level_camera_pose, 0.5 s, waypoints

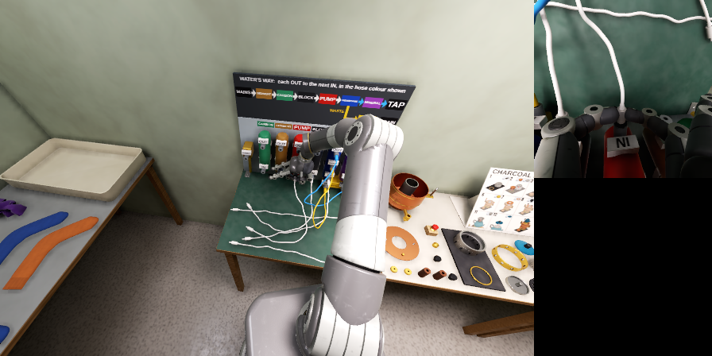R 142 832 737, -16 98 13, -97 -18 16, 7, tips 0 -18 157, 30 123 158, 0 12 160, -30 122 160. Base. Head -8 48. Camera 1712, 0 74 67, 100 0 0
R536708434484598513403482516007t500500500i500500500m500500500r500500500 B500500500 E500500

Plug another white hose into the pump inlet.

R535710432487596525403483517012t500497500i500501500m500503500
